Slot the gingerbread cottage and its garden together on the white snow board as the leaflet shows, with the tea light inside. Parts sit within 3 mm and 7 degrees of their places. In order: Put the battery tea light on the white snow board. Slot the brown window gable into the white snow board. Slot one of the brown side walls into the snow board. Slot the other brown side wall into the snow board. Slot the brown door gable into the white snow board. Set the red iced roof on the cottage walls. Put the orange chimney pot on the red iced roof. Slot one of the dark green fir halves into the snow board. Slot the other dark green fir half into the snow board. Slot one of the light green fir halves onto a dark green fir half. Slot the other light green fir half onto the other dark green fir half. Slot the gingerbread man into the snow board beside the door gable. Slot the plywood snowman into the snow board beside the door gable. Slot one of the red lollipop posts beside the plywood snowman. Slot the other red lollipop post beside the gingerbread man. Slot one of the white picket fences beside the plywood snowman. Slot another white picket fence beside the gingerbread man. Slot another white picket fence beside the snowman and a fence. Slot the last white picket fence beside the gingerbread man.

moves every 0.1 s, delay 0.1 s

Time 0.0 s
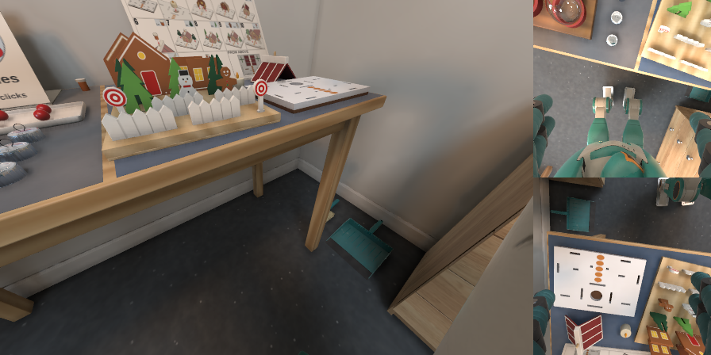C538 R531461351500600501433500426126t500425646i512574647m488574647e596437332 L452456282500600500568500573126t500575645i512426647m488426647e403419229 E453538

hold
R500497500
R500491500e498493499
R500485500e499486496
R500486499e498486496
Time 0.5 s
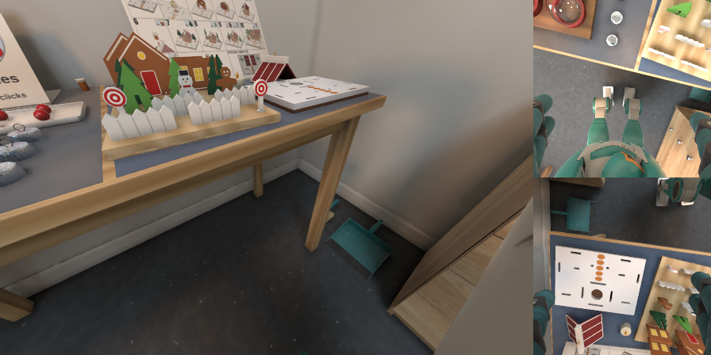C538 R530457348500600501432500426126t500425646i512574647m488574647e593434328 L450454279500600500568500573126t500575645i512426647m488426647e400417227 E453538

R500492500e500493497
hold
R500499500
hold
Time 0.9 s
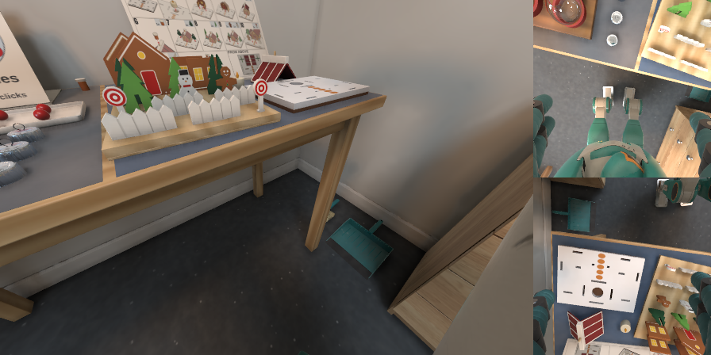C538 R532455352500600500433500426126t500425646i512574647m488574647e595432331 L452455282500600500568500573126t500575645i512426647m488426647e403419229 E453538

hold
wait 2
R500501501
R500501501500499501500
R501502501
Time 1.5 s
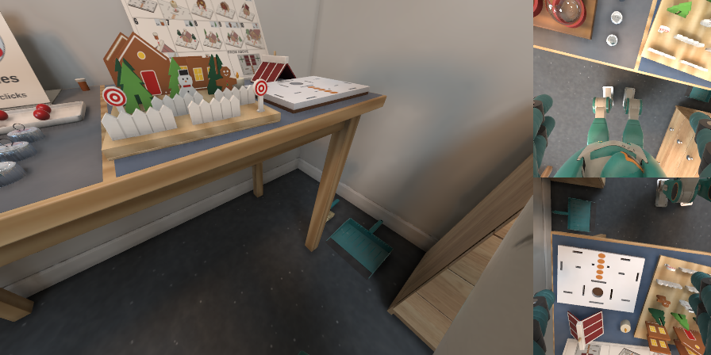C538 R531455352500600500433500426126t500425646i512574647m488574647e595432331 L452455282500600500568500573126t500575645i512426647m488426647e403419229 E453538

R501502501e501504501
R501502502499499501500e500505502
R500503503499498501500e501504501
R501504503499498501500e501504501
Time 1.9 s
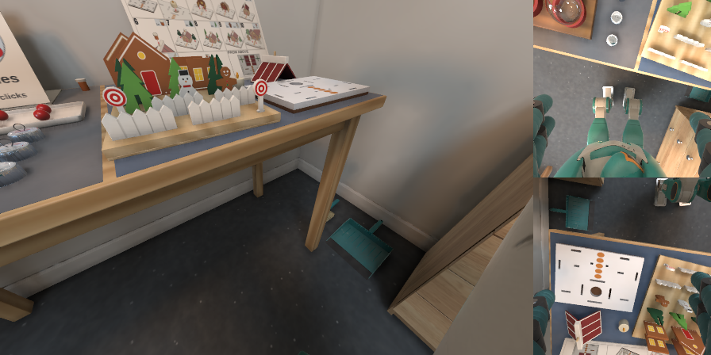C538 R532456352498600500434498425126t500425646i512574647m488574647e595433331 L452456282500600500568500573126t500575645i512426647m488426647e403419229 E453538

R501504503499498501500e501504501
R500504503499498501500e501505501
R500505503499498501500e501506501
R500506504499497501500e501505501
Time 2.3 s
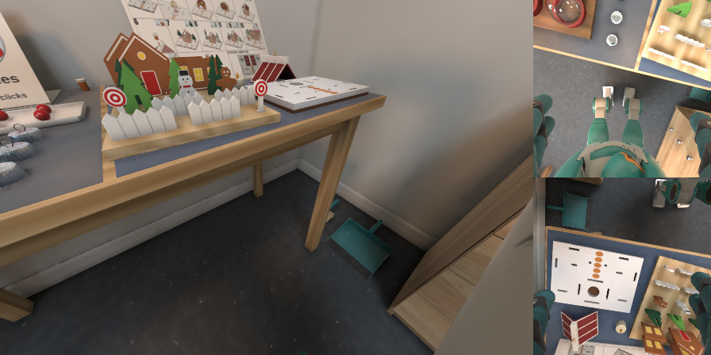C538 R532458353497600498437496423126t500425646i512574647m488574647e596435331 L452456282500600500568500573126t500575645i512426647m488426647e403419229 E453538

R500506504499497501500e501507502
R500506504499497502500e502509502
R499507505499496502500e501508502
R499508505499496502500e499507503
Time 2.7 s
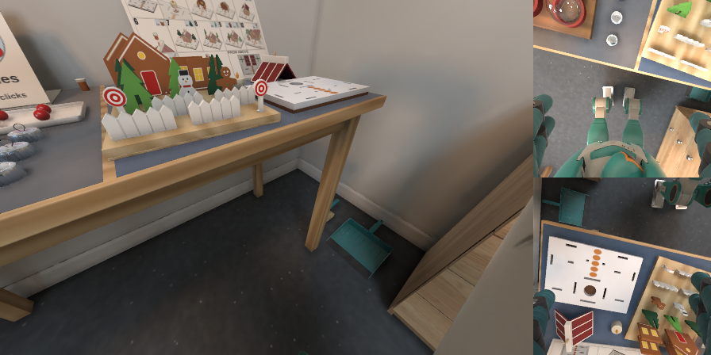C538 R532461355494600496441494420126t500425646i512574647m488574647e596438332 L452455282500600500568500573126t500575645i512426647m488426647e403419229 E453538

R498508505498496502500e499507503
R498508505498495502500e498508504
R497509505499495502500e498508504
R496509506499495502500e498508504
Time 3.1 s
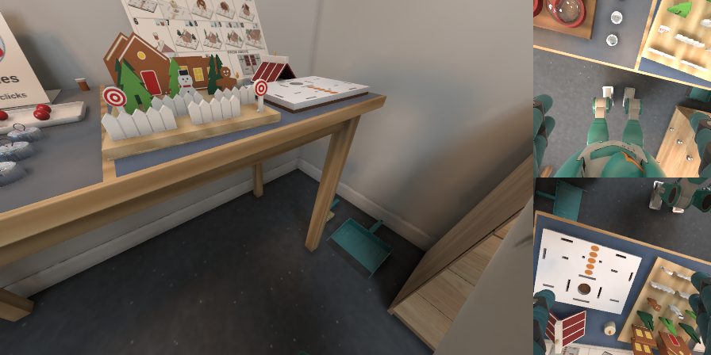C538 R531464357492599493447490416126t500425646i512574647m488574647e596441333 L452455282500600500568500573126t500575645i512426647m488426647e403419229 E453538

R496510506498495502500e497510505
R495510506498494502500e497510505
R494510506499494503500e497510505
R493510506499493503500e495509506
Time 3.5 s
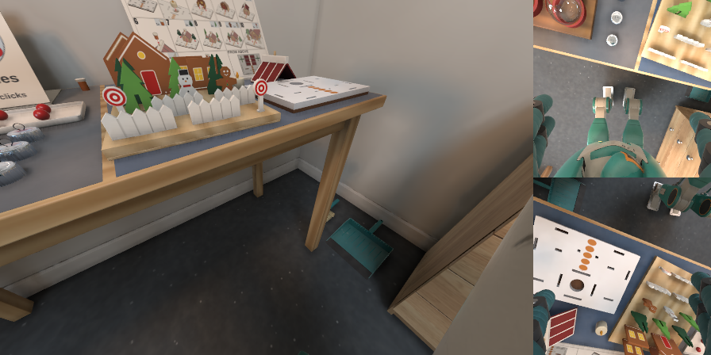C538 R529468360490599490454487412126t500425646i512574647m488574647e595445335 L452455282500600500568500573126t500575645i512426647m488426647e403419229 E453538

R492511506499493502500e495509506
R491510506499493502500e493508507
R491510506499493502500e493509507
R490510506499493502500e492507507
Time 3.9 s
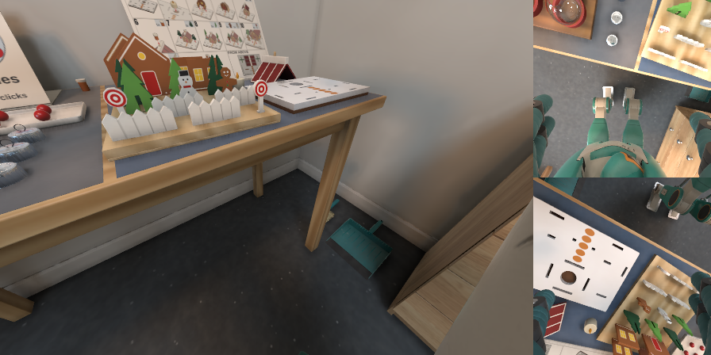C538 R524472359488598487464484408126t500425646i512574647m488574647e590448334 L450454279500600500568500573126t500575645i512426647m488426647e400417227 E453538

R489509506499492502500e492508507
R488509505500491502500e491506507
R488509505500492502500e491507507
R487508505500492502500e489506508
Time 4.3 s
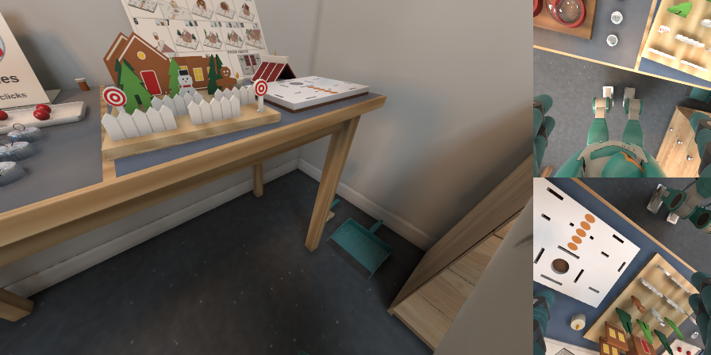C538 R521477365487598485476482405126t500425646i512574647m488574647e588452341 L452456282500600500568500573126t500575645i512426647m488426647e403419229 E453538

R486507505500491502500e488503508
R486507505500491502500e489502507
R486505505501491501500e487502508
R486505505501491501500e488501507
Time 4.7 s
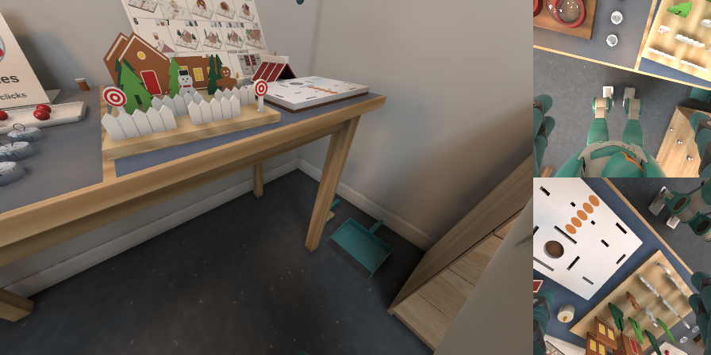C538 R515480367487598483489481402126t500425646i512574647m488574647e584453344 L453455282500600500568500573126t500575645i512426647m488426647e403419229 E453538

R486504505501491501500e489501506
R487504504501492501500
R486502504501492501500
R486501504502491501500e487496506
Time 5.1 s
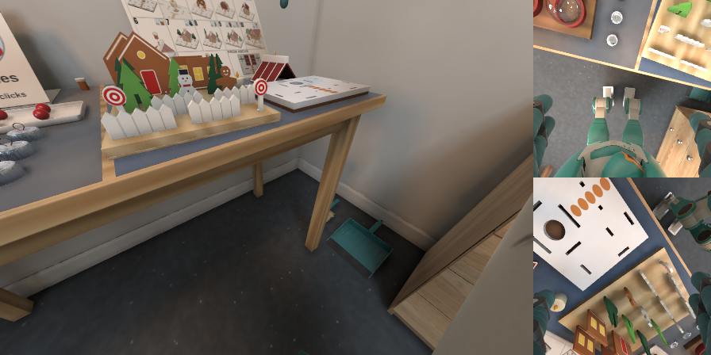C538 R509481369488598483502483401126t500425646i512574647m488574647e578453347 L452455282500600500568500573126t500575645i512426647m488426647e403419230 E453538

R487501504502491500500e490494504
R489500505502492500500e489492504
R489500505502493500500e491494503
R490499504503493500500e491494503
